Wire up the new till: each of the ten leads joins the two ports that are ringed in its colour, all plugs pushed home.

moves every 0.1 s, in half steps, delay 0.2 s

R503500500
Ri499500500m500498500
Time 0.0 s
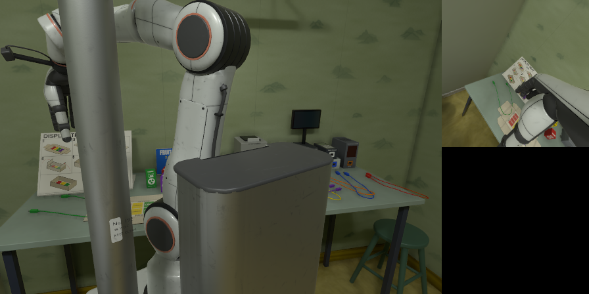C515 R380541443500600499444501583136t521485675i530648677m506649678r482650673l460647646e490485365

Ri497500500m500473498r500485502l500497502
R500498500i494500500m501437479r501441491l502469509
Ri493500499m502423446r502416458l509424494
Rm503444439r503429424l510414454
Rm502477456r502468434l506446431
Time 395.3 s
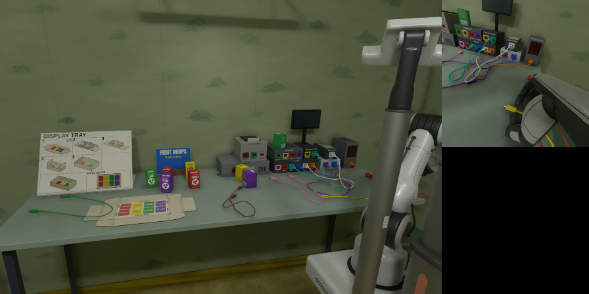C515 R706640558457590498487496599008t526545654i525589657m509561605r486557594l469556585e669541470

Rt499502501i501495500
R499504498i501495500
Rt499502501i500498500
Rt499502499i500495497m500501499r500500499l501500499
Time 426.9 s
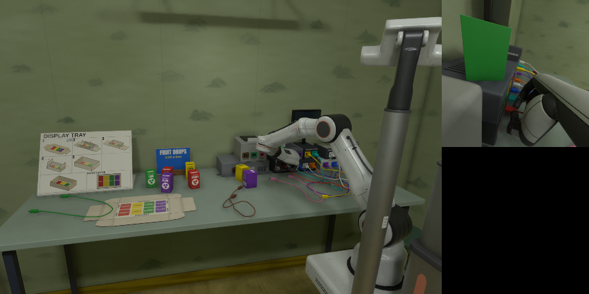C515 R593633610514589544598480509000t525551654i526579657m510564588r485561579l469560572e598545490

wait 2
R498496504
R500496500500498500500
R499496496
R499496496500498500500
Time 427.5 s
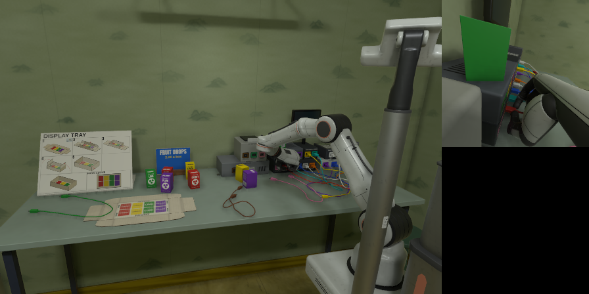C515 R593633610514589544598480509000t524551654i526579657m510564588r485561579l469560572e598545490

R498498501
R498498507500500500500
R497498512
R495498516500500500500
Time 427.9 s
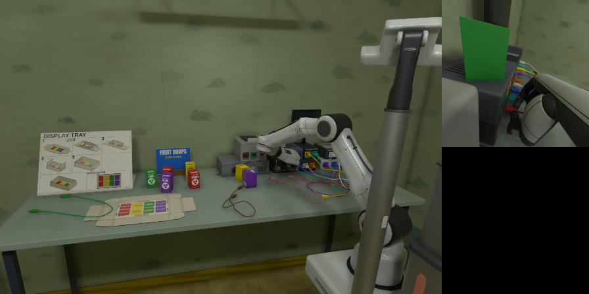C515 R593633610514589545598480510000t524551654i526579657m510564588r485561579l469560572e598545489

hold
hold
hold
R496496511t503512494i503486492
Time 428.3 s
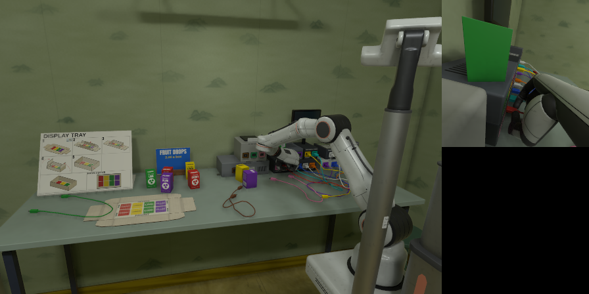C515 R593633611514589544598480509000t522551654i526579657m510564588r485561579l469560572e597546490

Rt501500500i500499500l500500501
R496496511497498500500t500499500i499501500l500500501
Rt501498501i499502500l501500500
R498496501t501497500i500501499l501500500
R500492497t501497500i500502499
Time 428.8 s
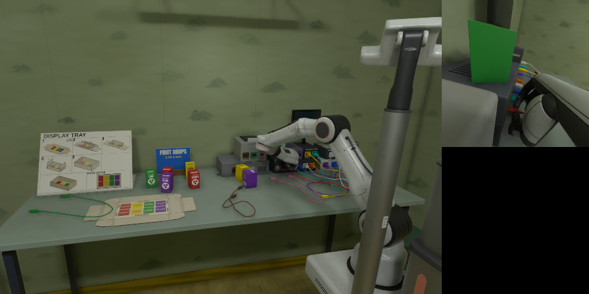C515 R592632612514589544598480509001t521550654i526581658m510564588r485561579l468560572e597546491

R502480496
R504472492501498502500t499500500
R506464478500496510500t501501501i500503500m500498507r500500504l500500503
R511462464498494517500i499502500m499499508r500499506l501497507
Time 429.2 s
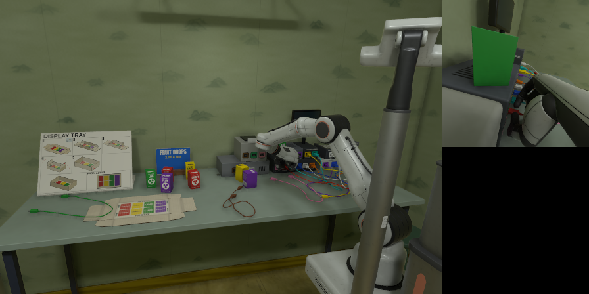C515 R592630612513589544598480510005t522548654i526583657m510564588r485561579l468560572e597546491

R513466458496494521500t502501501m499499508r500498505l502495507
R513476458496494521500m499500509r500497508l501497507
R510484467497494515500t501500500m500500503r500499505l500501504
R505492481497496510500m500500503r500501504l500501504
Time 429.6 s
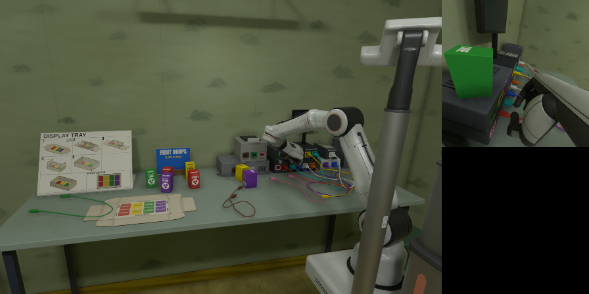C515 R593623605501591543599493514004t523549655i525585657m509563597r486559586l469556579e603538482

R504498492m500500503r500500503
R503498498498500501500m500500503
R502498499498500501500m500500503l501499501
Rm500500503r500499501
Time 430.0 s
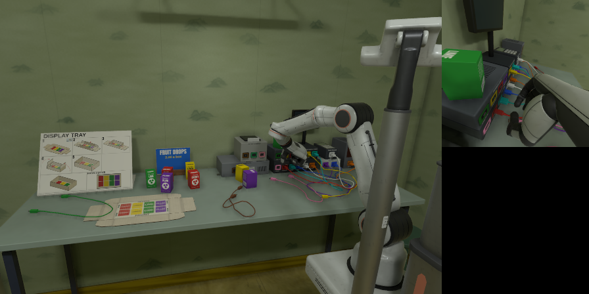C515 R594622601494591541599499517004t524549655i525586657m509562602r486559592l469556583e608533476

Rr500499501
R502498496t500497500i500502499r500499501
R497502490502496499500t500491500i499508499
R493508480502490499500t499486502i498513499
R488512471500484497500t499487500i498512500
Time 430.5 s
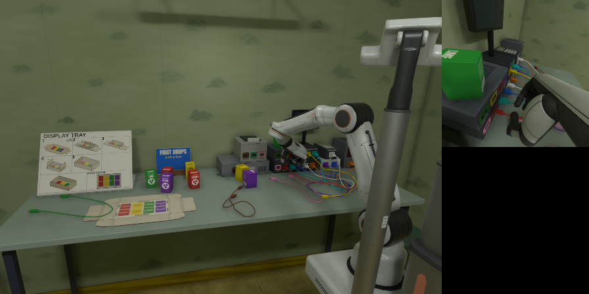C515 R594622601494591541599500517004t524548655i525586657m509562605r486557593l470555584e608533476

R487514467500480497500i499507500
R486514465502480496500t500497499
R486514468502482496500
R489512473502484499500
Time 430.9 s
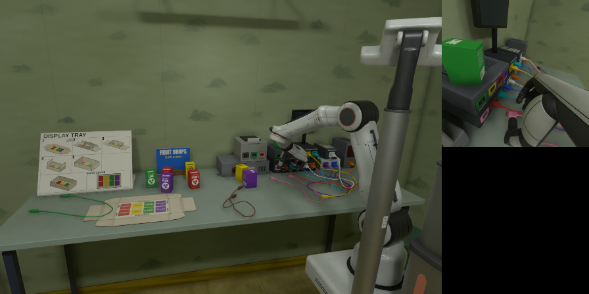C515 R591625596491591541596498527026t523534655i523600656m509562605r486557593l470555584e609530470

R492510476500486500500
R494506482499490498500
R495504486500492497500
R498502491
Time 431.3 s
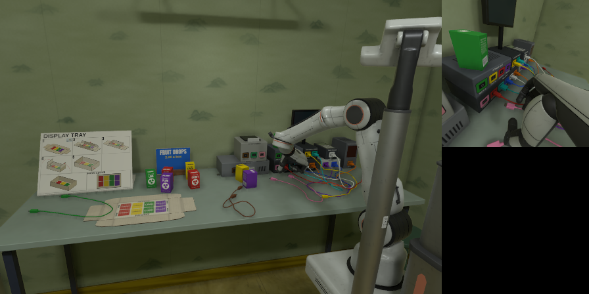C515 R589628591488591540592495538027t523533655i523600656m509562605r486557593l470555584e611528464

hold
hold
R491510504502498496500t500505500i500497500
R482524509504498492500i500498499
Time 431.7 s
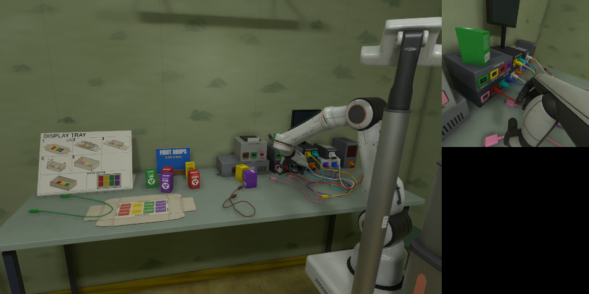C515 R588629588487591540590494542027t523533655i523600656m509562605r486557593l470555584e612527463

R483534508504498492500t501512497i501491497m500500497r500500497l501501498
R494536505t501500500i500499500m500500501r500500501l501500500
R513526508502500499500t501506498i501493498m500500498r500500499l500500499
R531512511t500496502i500501502m500500502r500500502l500500502
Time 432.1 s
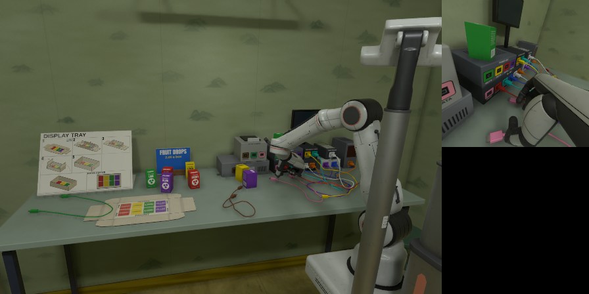C515 R585632590490591541590490543021t523537655i524598656m509562605r486557593l470555584e608529467

R539500515t500502499i501496499m500500499r500500499l500500499
R539498515t499496501i499503502m500500502r500500501l500500501
R538498517
R537502515500500503500t500497501
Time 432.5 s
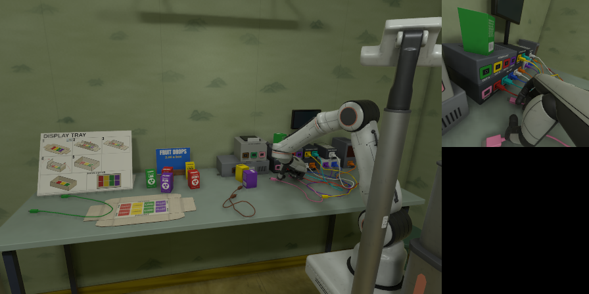C515 R590638593491590542589489543016t524540654i525593655m509562605r486557593l470556584e609530469

R526510511498500507500
R514518505496500511500l501500500
R503514500496500508500
hold
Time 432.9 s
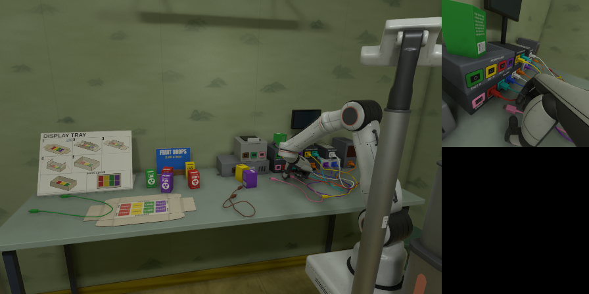C515 R596638596490591541589490544019t524538654i524595656m509562606r486557594l469555584e611530471

Ri500501500
hold
R503502498t499503500i500498500
R506504498t500505500i501495500
R508506497
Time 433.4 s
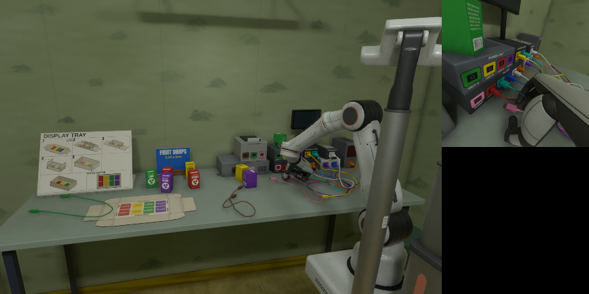C515 R597640596485591539590496544019t525538654i524595656m509562606r486557594l470555584e612530471

R506506498
hold
Rt499498501i500499500
Rt499505498i501493497m500500497r500500497l500500498
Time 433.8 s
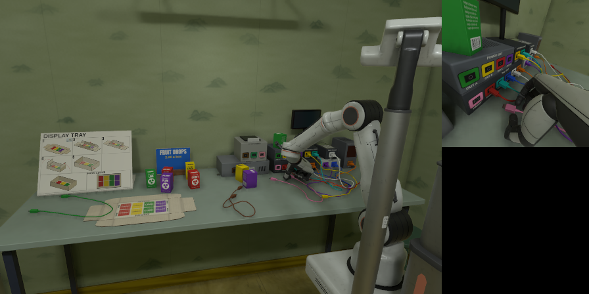C515 R597641596485591539590496544013t526542654i525590656m509562606r486557594l470555584e612530471

Rt500512496i502486494m500499495r500500496l501500496
Rt501517494i503483492r500500496
Rt499496503i498507503m500500503r500500503l500500502
Rt499494504i498510505m500500503r500500503l500500503
Rt498493504i497512505m500501503r500500503
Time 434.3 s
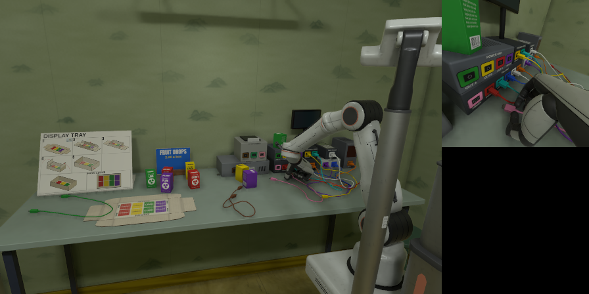C515 R598641596485591539590496544002t526548652i526582653m509561601r486557590l470555581e612530471

Rt498493504i498508503m500501501l500500501
Rt498493503
R500506497t499505501i501496500
R500508497i501494499
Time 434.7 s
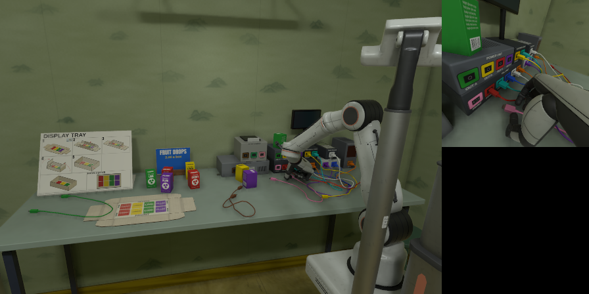C515 R598641596485591539590496544011t525545654i524593657m509562605r486557593l470555584e612530471

Rt499505500i501493499
R502508499t499502500i501494499
Ri501494500
Ri501495500
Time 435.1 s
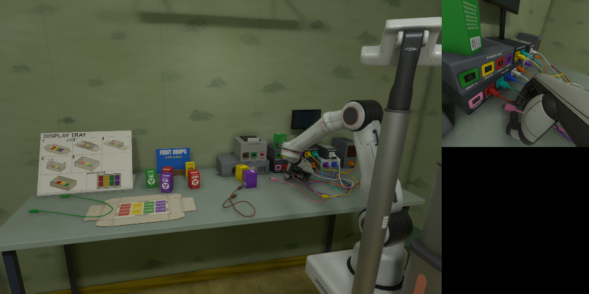C515 R597641596485591539590496544004t526549654i525587657m509562605r486557593l469555584e612530471

Rt499500499i500496498
Rt500512495i502486493m500500496r500501497l501501497
Rt501521490i504478487m500499495r500500496l501501496
Rt502524489i505476486r500500496
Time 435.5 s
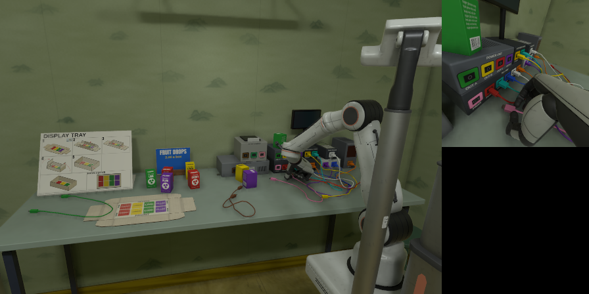C515 R598641596485591539590496544003t526549654i526584657m509562605r486557593l469555584e612530471

Rt502524488m500500495r500500496l501501496
Rt502524488m500500495r500500496
Rt502525488i504476485r500501496l501501497
Ri505476485m500500496r500501496l500501497
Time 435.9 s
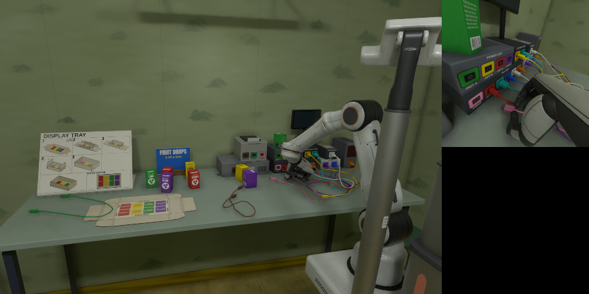C515 R597641596485591539590496544001t525550653i526582656m509561598r486557588l470557579e612530471

Rm500500496r499501496l500501497
hold
Rm500501496r499501497l500501497
hold
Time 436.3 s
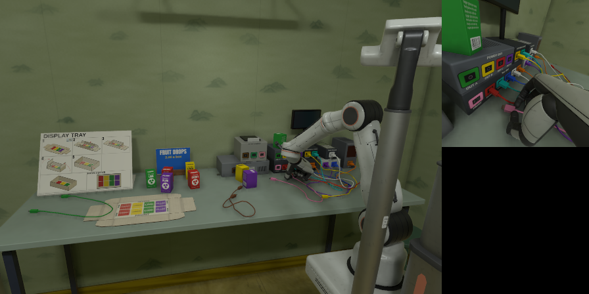C515 R597641596485591539590496544000t525550653i526582656m509561593r486558583l470558575e612530471

hold
R503504498t503523489i505477487m500501500
R503502498t501513494i503487492m500500506r500499503l501498503
Rt499501499i500500498m500498511r500499508l501498504
Rt499495501i499506500m500497512r500499507l501498507
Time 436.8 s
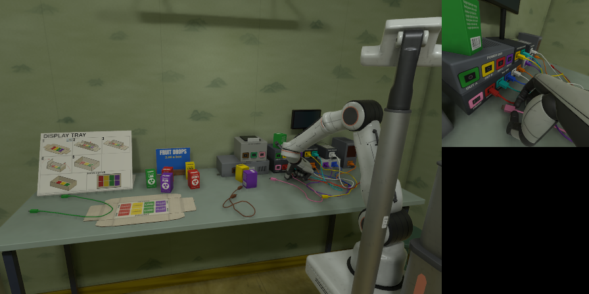C515 R597641596485591539590496544001t525550653i526582656m509562590r486559581l469559573e612530471

R500502500500496500500t499494501i499507500m500497506l500499505
R500502500502490499500t499494502i499506501m500500503r500500503
R497504500500488497500t499494502m500501502r500500503l500500502
R497504500500488497500r500500503l500500502
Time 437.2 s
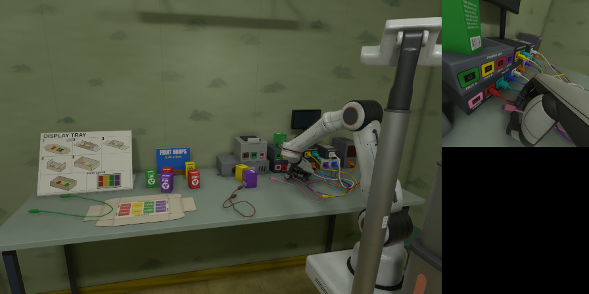C515 R598641596485591539589496545004t525548653i525587656m509560602r486557588l470556580e612530471

R497506500t499495503i500501500m499501502r500500503l501500502
R499508498t498495503m499502502r500500503l501500502
R499508498500498500500l501500502
Rt498494504i500499500m500501501l500499502
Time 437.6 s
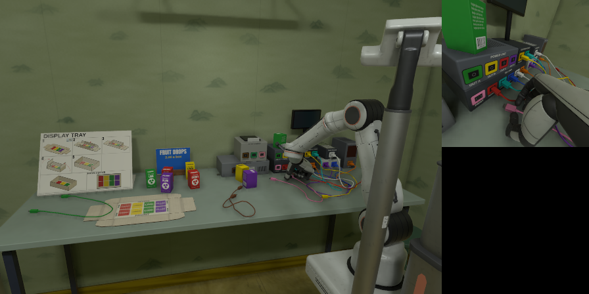C515 R597641597483591538586495551008t525546653i525590657m509560604r486557592l469556582e613530470

Ri500498500
Rt497494504
Rt498498503i500497500
Rt499502501i501495500
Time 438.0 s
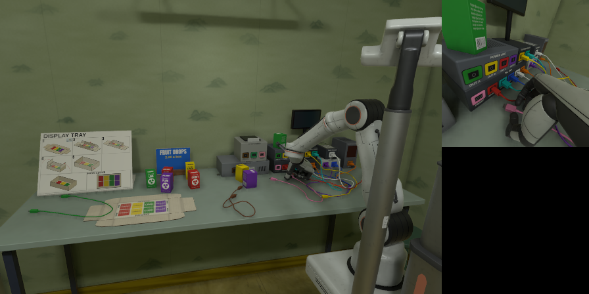C515 R597641597482591538585495552009t525546654i525590657m509562605r486557594l469555585e613530470

Rt499503501i501495500
Ri501494500
Ri500494500
Rt499497501i500499499
Rt500507497i502490495m500500498r500500498l501500498
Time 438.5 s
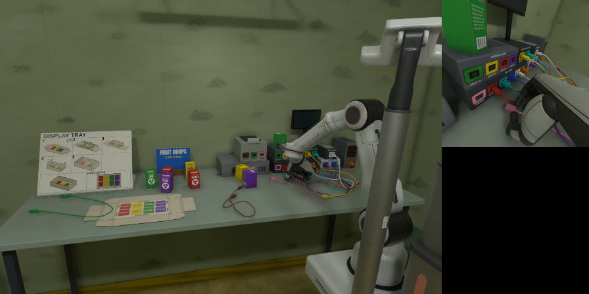C515 R597641596482591538585495552004t525549654i525585657m509562605r486557594l469555585e613530470

Rt501518492i504481489m500499495r500500496l501501496
Rt502525488i505475485r500500496
Rm500500495r500500496l501501496
Rm500500495r500500496l501501496
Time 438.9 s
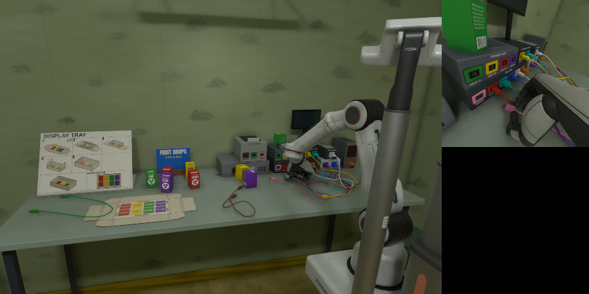C515 R597641596482591538585495552002t526549653i526582656m509562604r486557593l470555584e613530470

Rr500500496
Rm500500496r500501496l500501497
Rt502525488m500500496r500501496l500501497
hold
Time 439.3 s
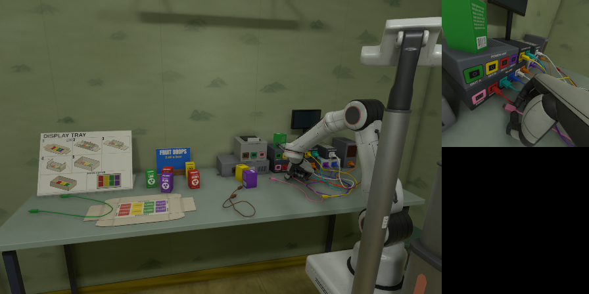C515 R597641596482591538585495552001t526549653i526582656m509561597r486557587l470557578e613530470

R499506498m500501496r500501496l500501497
R482500496
R462492493500502500500
R451486495500508500500i505475485m500502498r499502498l500501499
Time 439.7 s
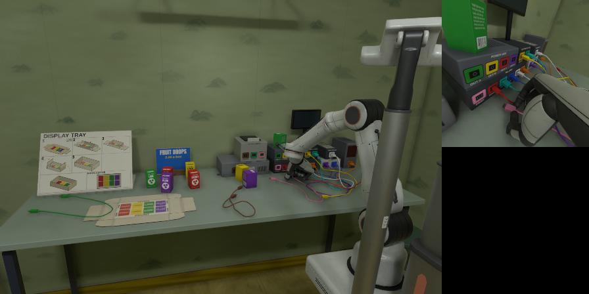C515 R597641596482591538585495552001t526550653i526582656m509561592r486558583l470558575e613530470

R455482497501516502500
R468482501500526503500
R481482505499532506500
R488484507499534506500
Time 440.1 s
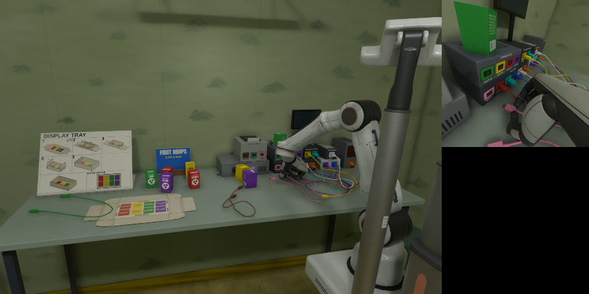C515 R589639596484591539588495548002t525550654i526582657m509563590r486559580l469559573e609531471

R489484506499534506500
R491486504499528506500t503525487i506474484r500501499
R494490505500520503500
R498494504500510503500
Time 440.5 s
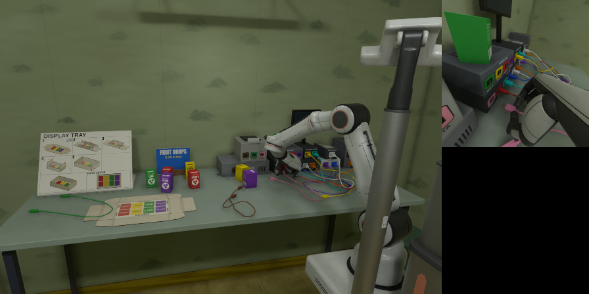C515 R585635597491590542597498526002t525550654i526582657m509564589r486560580l469560572e604534476

R499496506
R501498504500500500500t502524487i505476485
Rt502520490i504480488m500501498r499502498l500500499
R500498500t501516493i503483491m500501497l500501498
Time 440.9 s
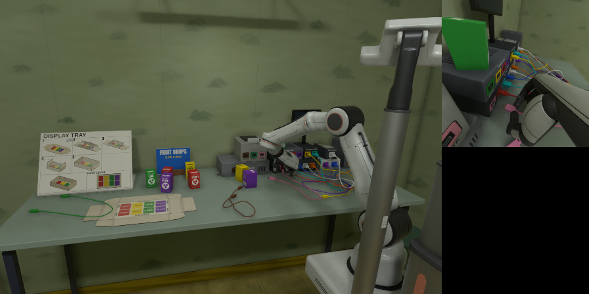C515 R584634599494590543599501513002t525550654i525582657m509564589r486561579l469560572e602537479

Rt501512495i501487493m500501498
Rm500499500l501500500
Rm500499502r500500501
hold
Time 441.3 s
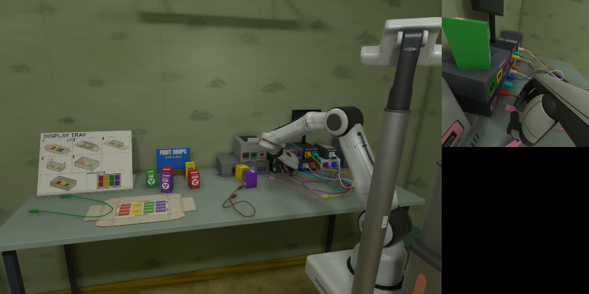C515 R584634599494590543599500513002t524550654i525582657m509565586r485562578l468561571e602537479

hold
hold
hold
R500494510497496500500
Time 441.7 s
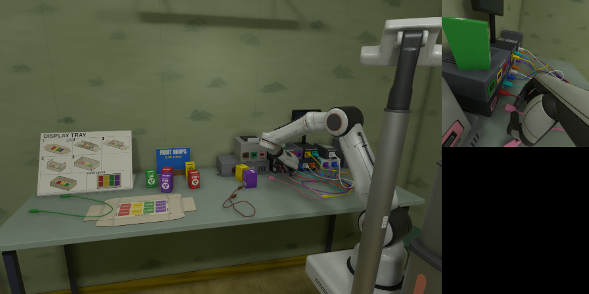C515 R584634599494590543599500513002t524550654i525582657m509564588r485562579l468560571e602537479

R500490520494492499500
R499492521
R498496517
R498498514
R500496513
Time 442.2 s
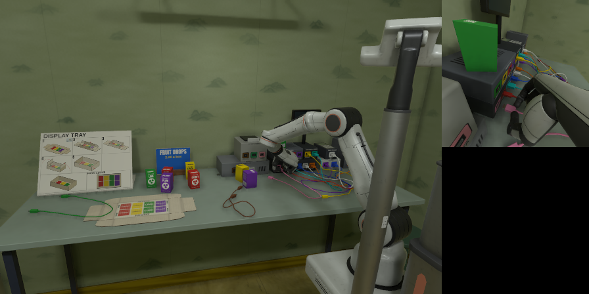C515 R583633602493591540599500517002t524550654i525582657m509564588r485562579l468560571e602538481

R500498510
R499498508
R501498504
R501498504501502502500t502515494i503484492r500499500l501499501
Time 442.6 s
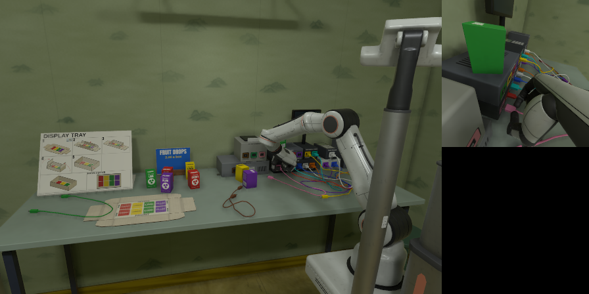C515 R582633605493591540599500517002t524550654i525582657m509564588r485562579l468560571e601540484

Rt503517492i504482490m500500501
Rt503520490i504479488
Rt503522489i504477486
R498498504t503524487i502475484
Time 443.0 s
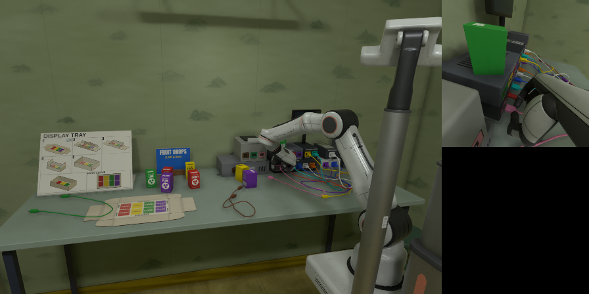C515 R582633606493591540599501515002t524550654i526582657m509564588r486561579l469559572e600540484

R498500504t504525487i503474483
hold
Ri505474483
hold
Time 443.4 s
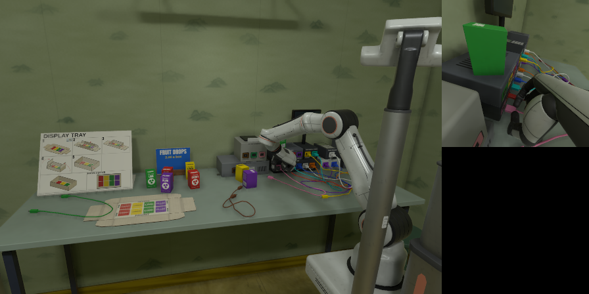C515 R582633606493591540599501515002t523550654i526582657m509564589r486561579l469559572e600540484

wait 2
R501498504
R500498507500500503500
R500498510500502503500
R498498511
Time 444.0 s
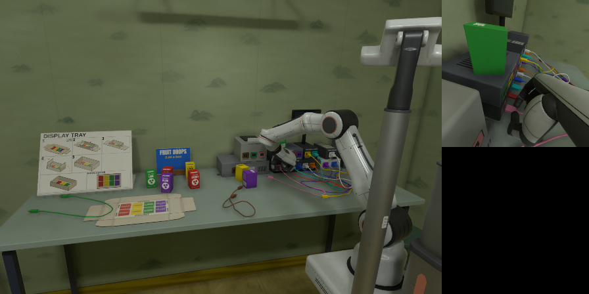C515 R582633606493591540599501515002t523550654i525582657m509564589r486561579l469559572e600540484

hold
hold
hold
hold
R499500508500500500500
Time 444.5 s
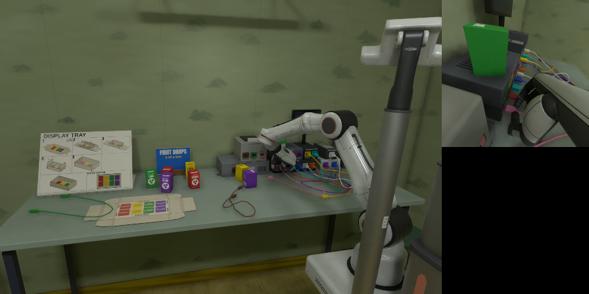C515 R582633607493591540599502514002t523550654i525582657m509564589r486561579l469559572e600541485

R497500510500502497500
R496500511501502492500
R494500512502500489500
R495498514501500492500
hold
